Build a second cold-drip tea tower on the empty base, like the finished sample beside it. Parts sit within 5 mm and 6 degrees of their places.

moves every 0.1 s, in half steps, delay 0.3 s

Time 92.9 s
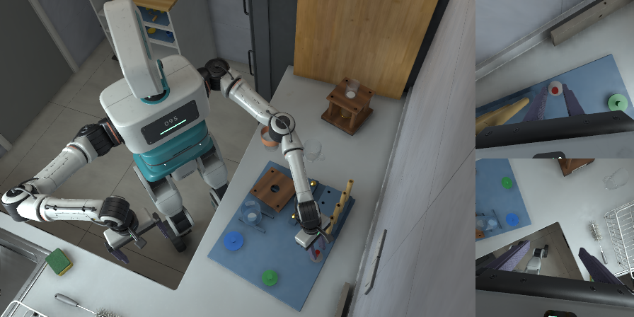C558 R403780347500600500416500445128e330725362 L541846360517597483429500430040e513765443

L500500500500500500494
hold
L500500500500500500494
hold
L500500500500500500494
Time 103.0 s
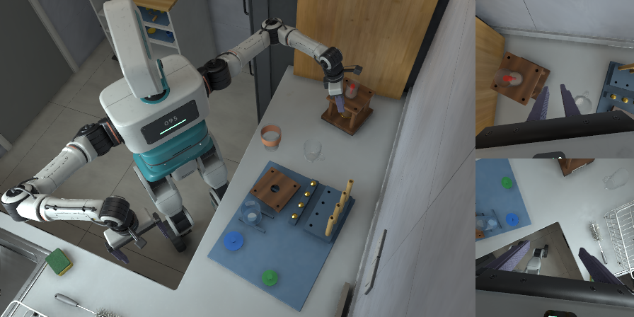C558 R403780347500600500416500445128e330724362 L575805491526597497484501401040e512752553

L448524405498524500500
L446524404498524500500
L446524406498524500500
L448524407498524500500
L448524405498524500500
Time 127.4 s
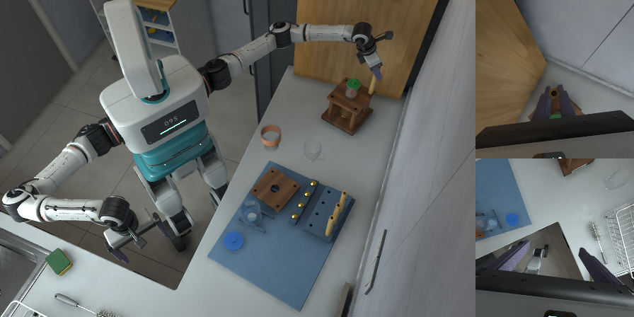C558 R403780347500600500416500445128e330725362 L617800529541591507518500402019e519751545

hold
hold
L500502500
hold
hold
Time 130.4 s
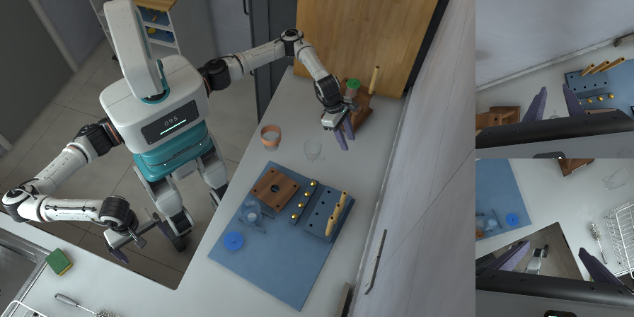C558 R403780347500600500416500445128e330725362 L573796440533591476440501420042e529748529

L475542405498522500500
L482544422498518500500
L492542446498512500500
L499530469500506500500
L502514488
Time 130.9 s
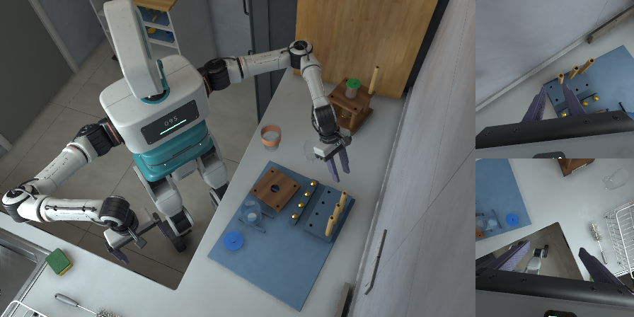C558 R403780347500600500416500445128e330725362 L564806413526591468422500437042e534746511

hold
L500500500498500500500
hold
hold
hold
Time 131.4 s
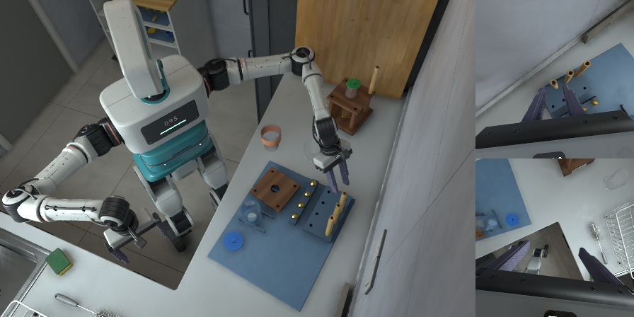C558 R403780347500600500416500445128e330725362 L564812407525591467420500441042e536748504

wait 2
Le502512500
Re500500500 Le500526500
Re500498500 Le500530500
Le498530498
Le498530498
Le498526498
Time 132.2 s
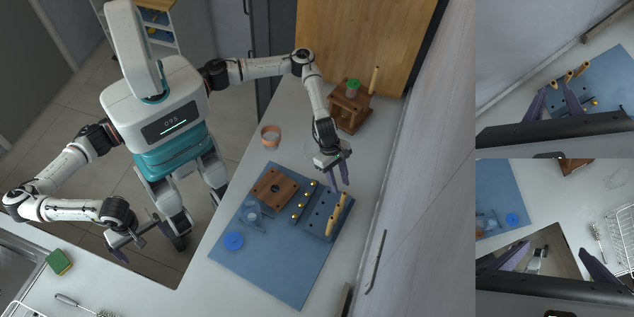C558 R403780347500600500416500445128e330725362 L564811407525591466420500441042e536751504

Le498528500
Le497530495
hold
hold
hold
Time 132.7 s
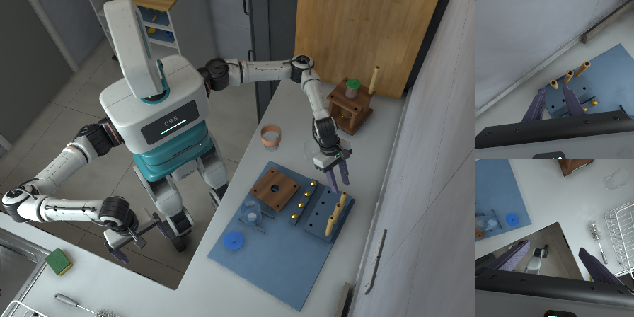C558 R403780347500600500416500445128e330725362 L564811407525591466420500441042e535758504

hold
L505516495
L512534490
L517554482
L520562477
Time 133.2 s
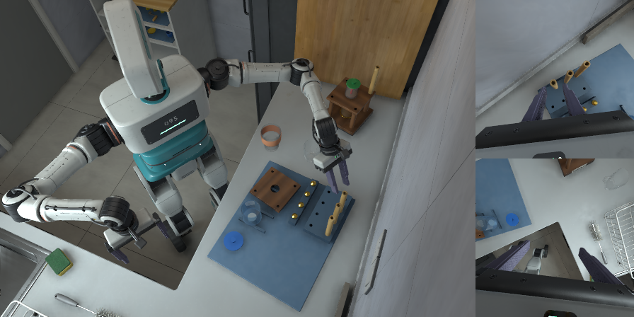C558 R403780347500600500416500445128e330725362 L564811407525591466420500441042e535761503

L517556480
L510540485
L505520493
hold
hold
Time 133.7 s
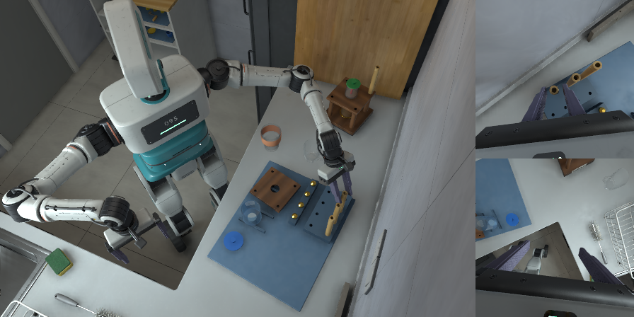C558 R403780347500600500416500445128e330725362 L568825402525591466419500441042e534765498

L502500500500500498460
L502500500500500498460
L498500500500500500460
hold
hold
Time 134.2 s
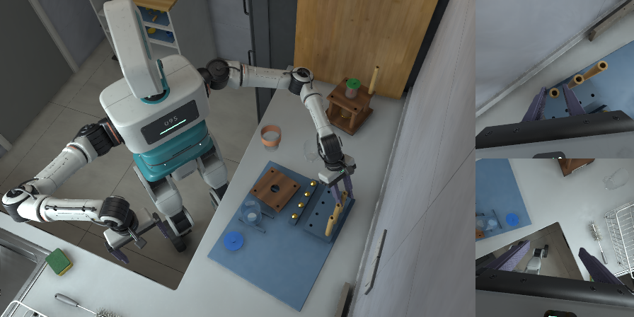C558 R403780347500600500416500445128e330725362 L569828402526591467420501441042e534766497

L500498500500500500477
hold
L500486500
L500470500
L500452500
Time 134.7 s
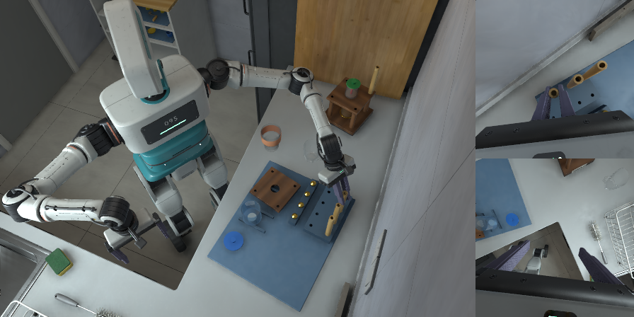C558 R403780347500600500416500445128e330725362 L569827402525591467420501441019e534766497

L500442500
L500448500
L500464500
L500482500
hold
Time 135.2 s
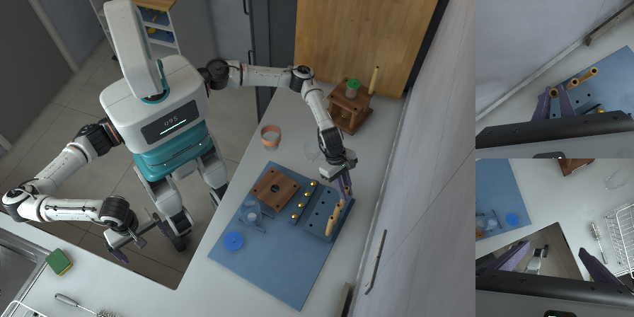C558 R403780347500600500416500445128e330725362 L569816402526591466420501441019e535763497

L500498498
hold
L502500502
L503498519500498500500
L504492539500494500500
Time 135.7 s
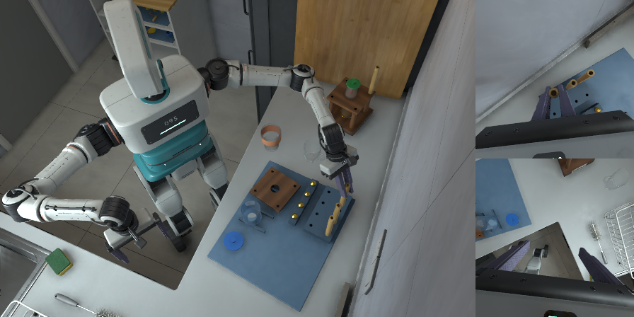C558 R403780347500600500416500445128e330725362 L569813401525591466420501441019e535762497

L508484566500490500500
L512480589500484502500
L514478603500480502500
L513476609500478500500
L511474609502476500500
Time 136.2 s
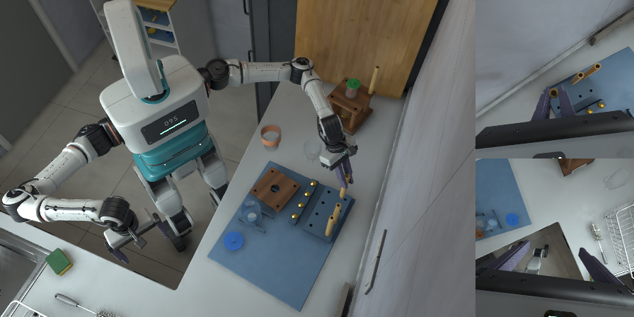C558 R403780347500600500416500445128e330725362 L570810412528591468423501436019e535760504

L513474609502474502500
L513474609500472502500
L511476611500470500500
L509474611502470500500
L509474609502470500500
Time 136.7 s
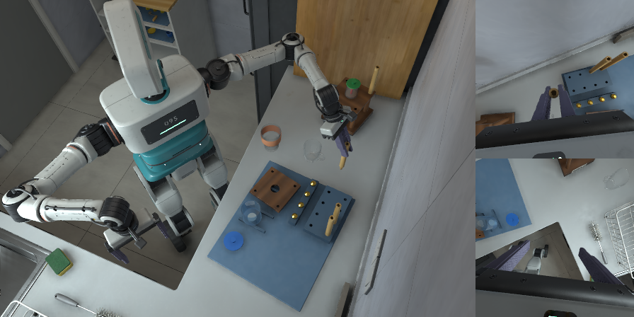C558 R403780347500600500416500445128e330725362 L574803442534591475440500420019e529752528

L509474609502468500500
L507474610500468502500
L506472612500468502500
L505470610502468500500e446478544
L505472610502468500500e447484540
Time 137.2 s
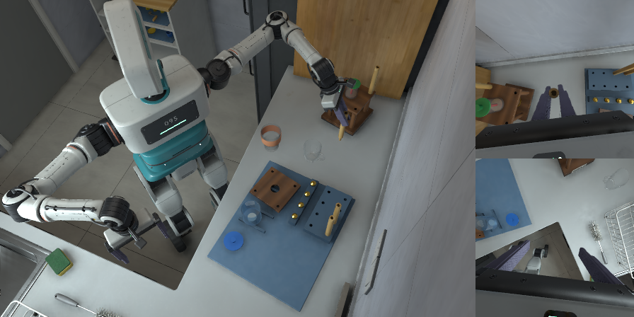C558 R403780347500600500416500445128e330725362 L576796473540591486466500406019e516741547

L507472610500470500500
L507472610502470500500
L509472611502470500500
L513472609500472500500
L517476608500474500500e469496515
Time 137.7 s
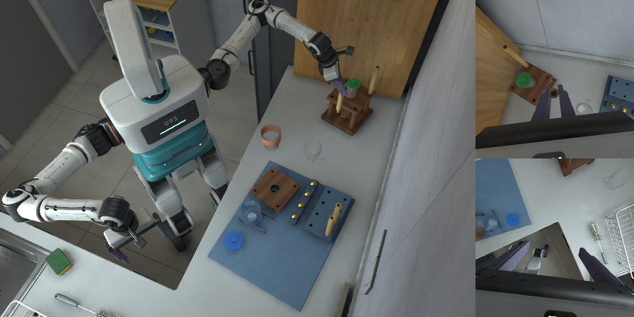C558 R403780347500600500416500445128e330725362 L578788503542591497495500400019e501734560

L528480606502476500500e485500508
L540488604502478500500e496498501
L554504592502480498500e513502494
L561518576502484498500e526508488
L549530550502488498500
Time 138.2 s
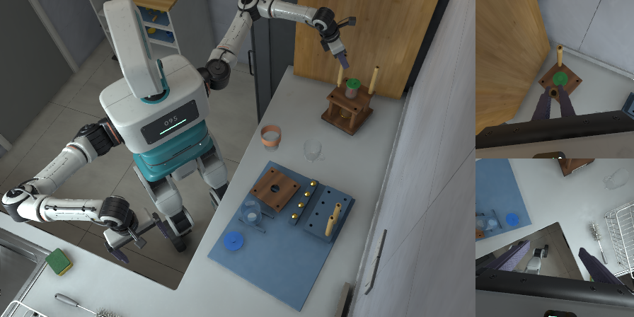C558 R403780347500600500416500445128e330725362 L583782533541591508520500402019e491732564

L532536527502492498500
L517524511
L506510501
hold
hold
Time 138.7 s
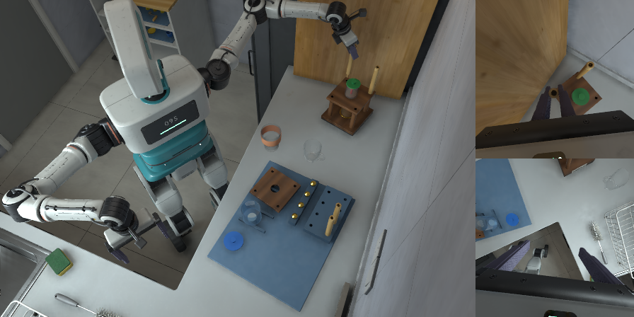C558 R403780347500600500416500445128e330725362 L595788549540591514531501405019e497733562

hold
L500500500
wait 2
L498510498498500500500
L496520497
L496524499498500500500
L498524500
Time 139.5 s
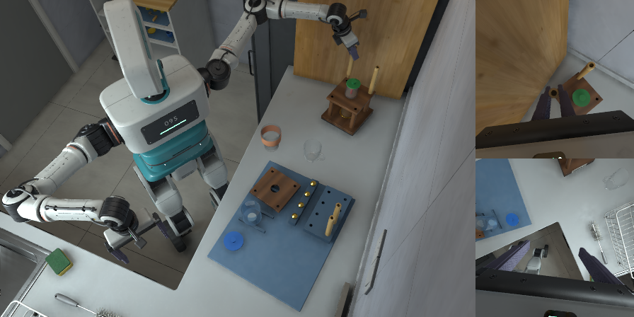C558 R403780347500600500416500445128e330725362 L595789548540591514531501405019e497734562

L500524498
L500526498
L500524500
L500520500
L500512500
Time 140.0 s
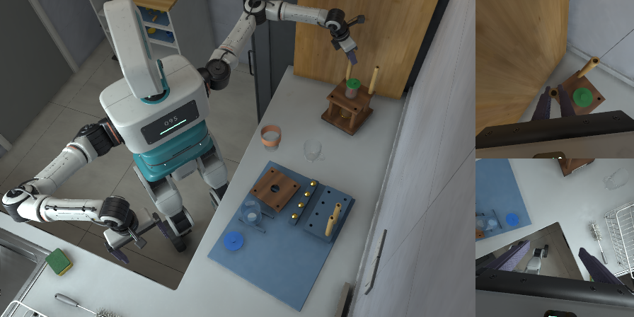C558 R403780347500600500416500445128e330725362 L595796548540591513531499405019e496735562

hold
hold
hold
L500502500500500502517
hold
hold
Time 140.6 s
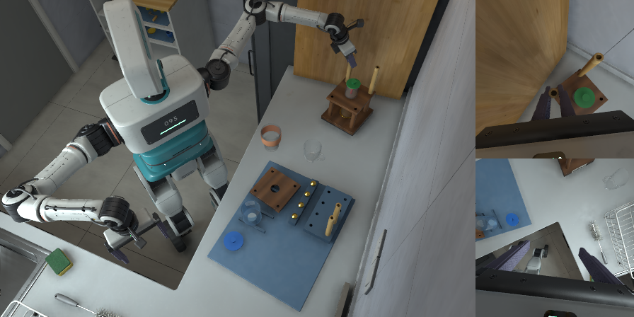C558 R403780347500600500416500445128e330725362 L595799548540591513531499405019e496735562

hold
hold
hold
L496490499
L490474496e491500505
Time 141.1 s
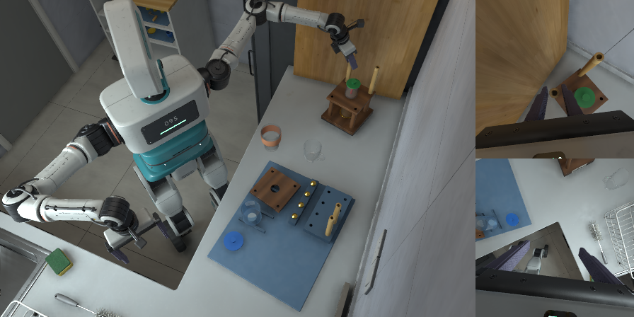C558 R403780347500600500416500445128e330725362 L595800548540591513531500405036e497735562

L481454495e485496508
L471434491e478488509
L467430481500500500506
L467444464500504500500
L471466443500510500500
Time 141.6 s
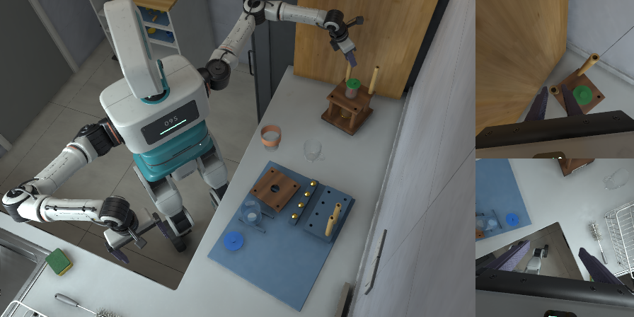C558 R403780347500600500416500445128e330725362 L593794547540591513531500405036e495734563

L471488416500514500500
L471502400500516500500
L475508393500518502500e526510490
L477512391498520502500
L477514391498522500500
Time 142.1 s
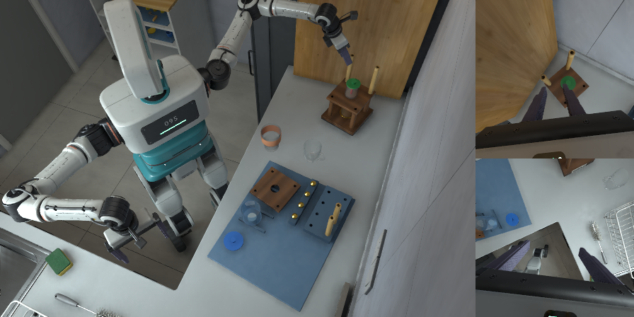C558 R403780347500600500416500445128e330725362 L584782534541591510525500403042e491731564

L475514391500524500500
L477514391500526502500
L477516391500528502500
L477516391498530502500
L477514391498530500500
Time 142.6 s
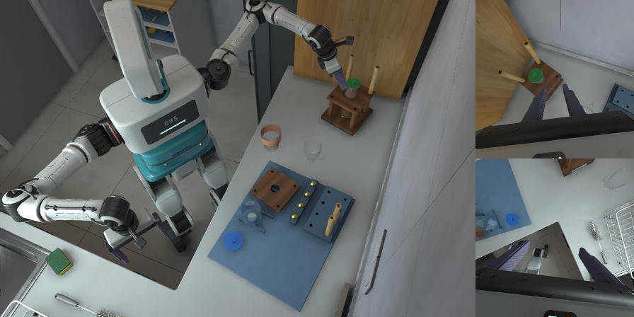C558 R403780347500600500416500445128e330725362 L577784505542591502506500400042e500733560

L477516391500530500500
L475518391500532500500
L477518391498532500500
L477516391498532500500
L477518391500532500500
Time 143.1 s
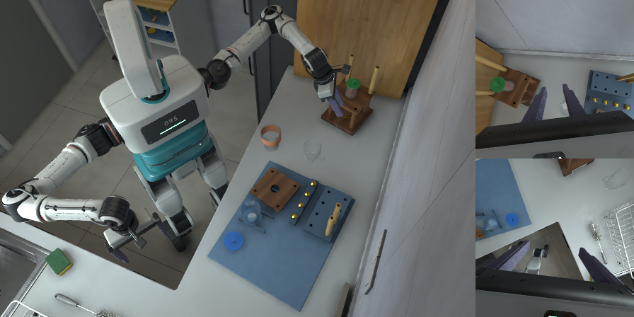C558 R403780347500600500416500445128e330725362 L570789475540591491478500402042e514738549

L479520391500530500500
L479522391498530500500
L479522391498530500500e531536420
L478524393500530500500e525532417
L478524393498528498500e518536414
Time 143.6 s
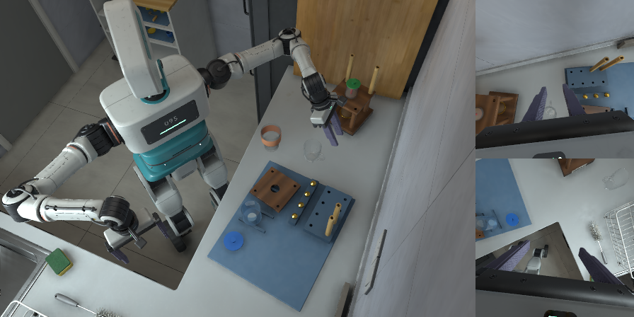C558 R403780347500600500416500445128e330725362 L564794444536591479450500413042e528751530

L480530394498526498500e511536417
L484534398498524500500
L487538403498520500500
L493540418498516500500
L499540443498512500500
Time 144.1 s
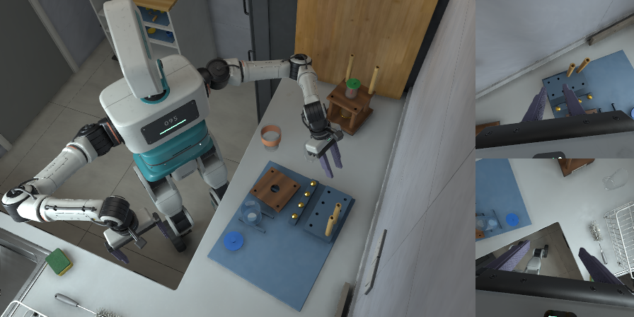C558 R403780347500600500416500445128e330725362 L558801415529591470429500430042e534761507

L503530470
L504514488
L502504498
hold
L500500500
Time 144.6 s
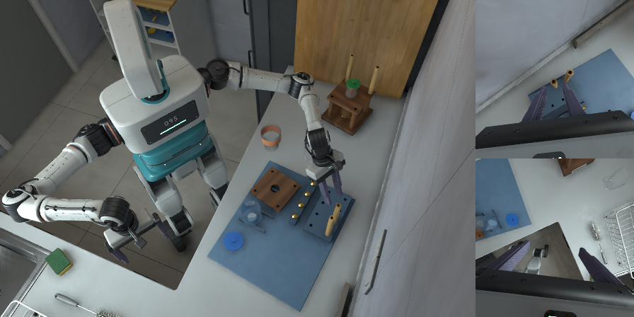C558 R403780347500600500416500445128e330725362 L557811396524591466420499440042e534767491

L500498500500502500500
hold
hold
hold
L505516495
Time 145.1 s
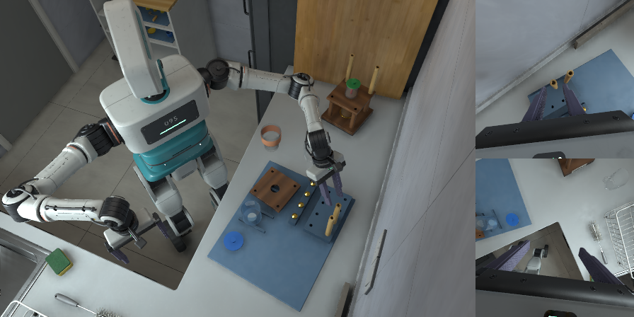C558 R403780347500600500416500445128e330725362 L557812395524591466420499441042e534767491

L510534487
L515554480500498498500
L520564475
L518558478500500498500
L513540484
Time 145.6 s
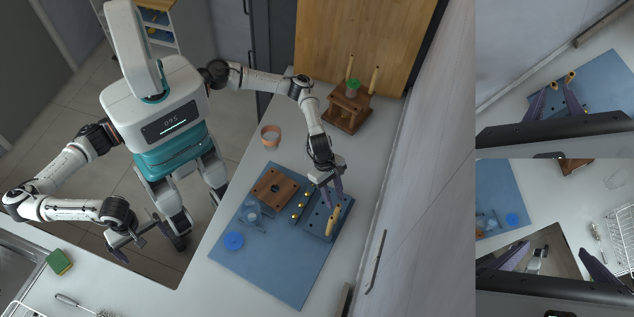C558 R403780347500600500416500445128e330725362 L558816394524591466420499441042e533768491

L507520491
L502506498
hold
L500498500500500500460
L500500500500500500460
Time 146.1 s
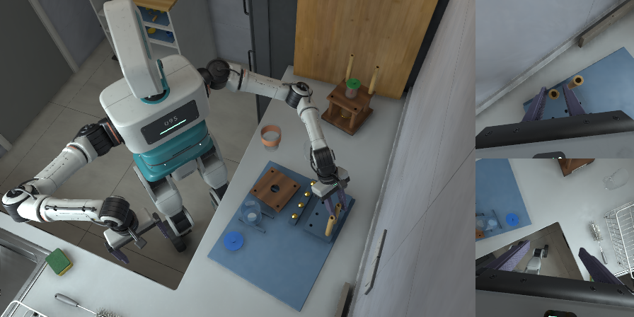C558 R403780347500600500416500445128e330725362 L562828389525591466420500440042e532773486

L498500500500500500460
L500500500500500500471
hold
hold
L500496500
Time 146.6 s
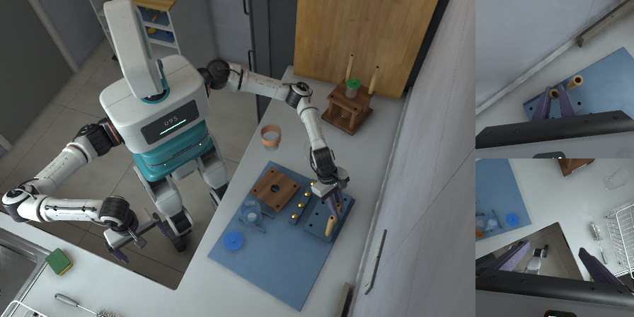C558 R403780347500600500416500445128e330725362 L562828389525591466420500440019e532773486

L498486500
L500470500
L500452500
L500442500
L500448502
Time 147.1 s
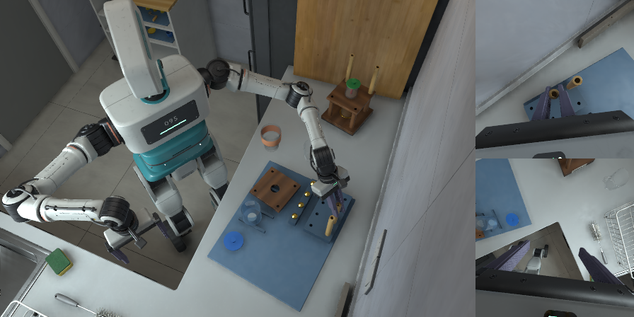C558 R403780347500600500416500445128e330725362 L562826389525591466420500440019e532772486

L500462500
L500482500
L500496500
hold
hold
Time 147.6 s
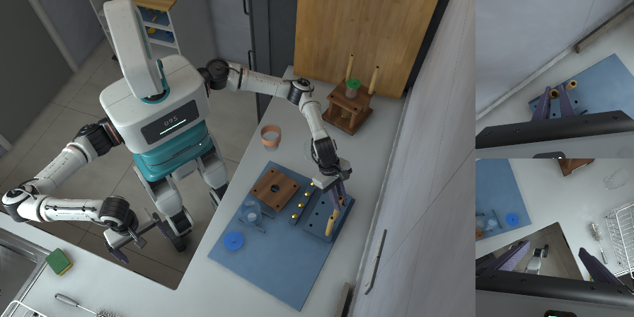C558 R403780347500600500416500445128e330725362 L562813389525591466420500440019e533768485

L506494515500498500500
L511488534500496500500
L519480560500492500500
L524474579500488500500
L528470592500484502500
L529470598502482502500
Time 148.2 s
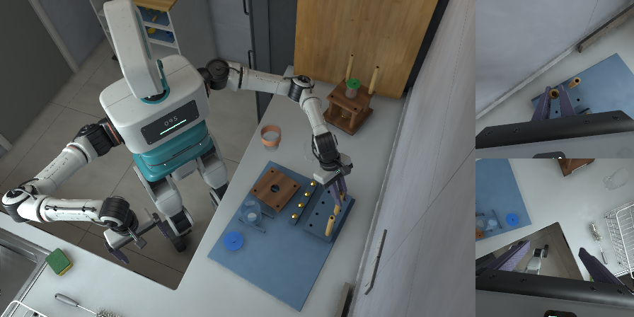C558 R403780347500600500416500445128e330725362 L563811394526591467421501439019e534767488

L529470598502480500500
L529470598500478500500
L531468600500476500500
L533470600502474500500
L531472600502472502500
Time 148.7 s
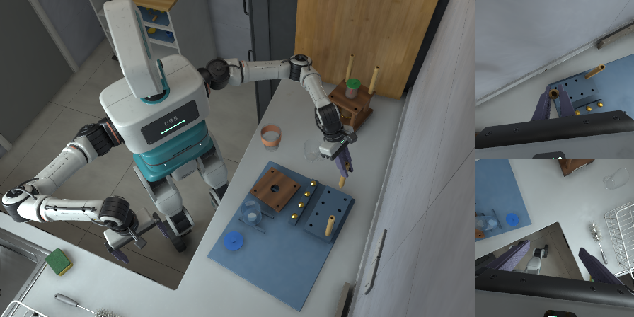C558 R403780347500600500416500445128e330725362 L571803420532590471432500426019e534761508

L531472600502470500500
L531470600500470500500
L531472600500470500500
L532474602500470500500
L532476602502470500500
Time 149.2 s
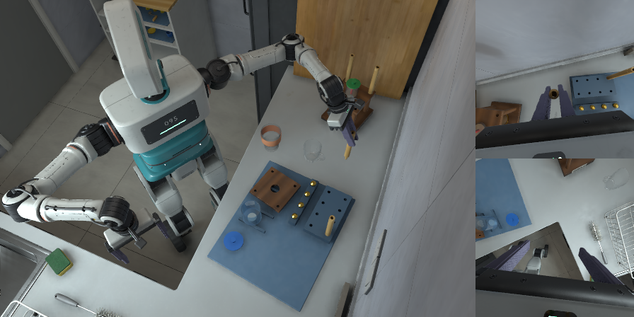C558 R403780347500600500416500445128e330725362 L580795448538591481454500411019e529752528

L530478602502472500500
L530480602500472500500
L532482602500472500500
L532486602502474500500
L531494600502478500500e471488530
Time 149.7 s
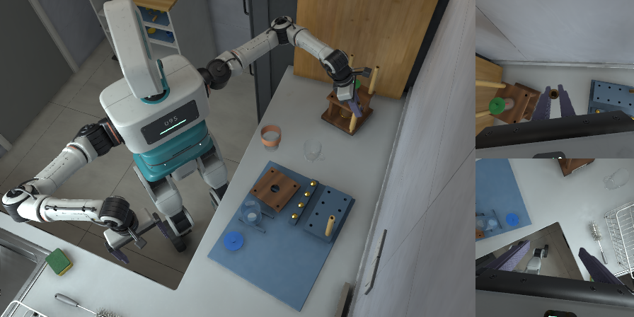C558 R403780347500600500416500445128e330725362 L588788476541591492480500402019e521743542

L530500594500482500500
L523510571500486498500
L515520545502490498500
L507516521
L503508507500498500500
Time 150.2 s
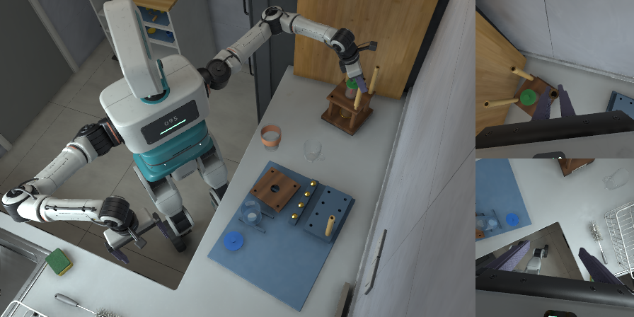C558 R403780347500600500416500445128e330725362 L597786503542591500501500400019e513738550

hold
hold
hold
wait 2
L500510500
L500520498
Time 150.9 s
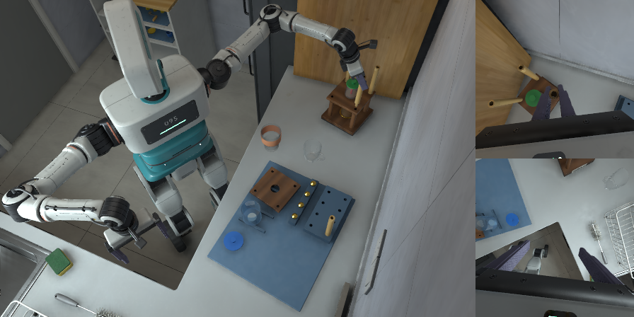C558 R403780347500600500416500445128e330725362 L598789507542591502505500400019e511737552

L500522498498500500500
L500522500
L500524500
L500526500
L500524500
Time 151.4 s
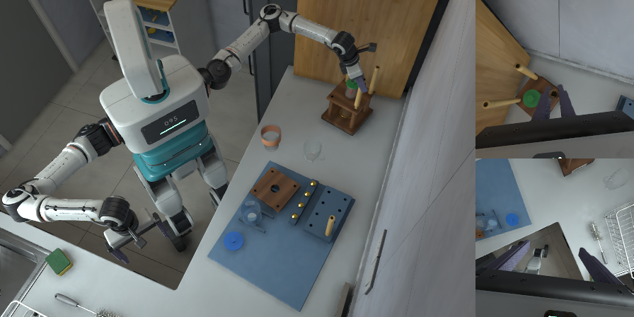C558 R403780347500600500416500445128e330725362 L598793507542591502505500400019e511737552

L500520500
L498512500
hold
hold
hold
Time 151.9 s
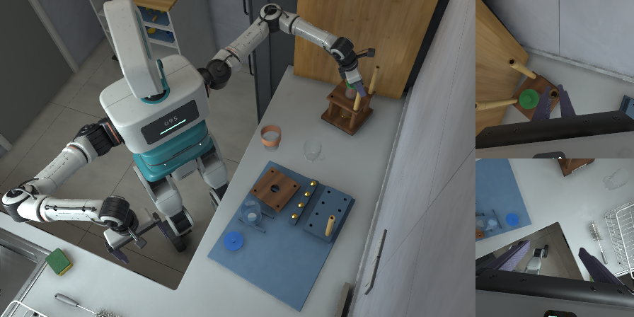C558 R403780347500600500416500445128e330725362 L598799507542591502505500400019e511737552

L500502500500500502517
hold
hold
hold
hold
hold
